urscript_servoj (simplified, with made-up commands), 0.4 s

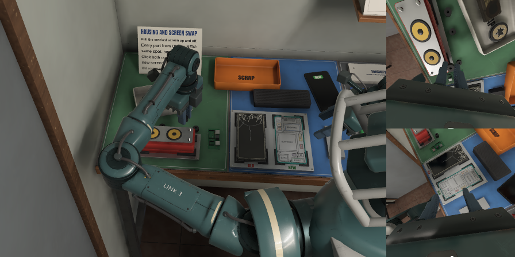R joints 123 44 -101 134 -85 52 35, 349 -29 136, 30 51 -81, 86 -51 -1, 57. L joints 99 56 -87 95 95 -99 87, 481 304 84, 1 0 -100, 74 -67 1, 16. Torso joints 286. Base. Camera -308 417 1010, 62 -11 -77, -17 -98 0
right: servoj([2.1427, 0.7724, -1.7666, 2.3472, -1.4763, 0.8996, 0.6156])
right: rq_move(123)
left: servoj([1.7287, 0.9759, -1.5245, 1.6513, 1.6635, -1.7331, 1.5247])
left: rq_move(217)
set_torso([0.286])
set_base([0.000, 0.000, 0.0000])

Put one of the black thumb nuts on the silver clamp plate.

left: servoj([1.7602, 1.0051, -1.5475, 1.7290, 1.6936, -1.7321, 2.3454])
left: rq_move(240)
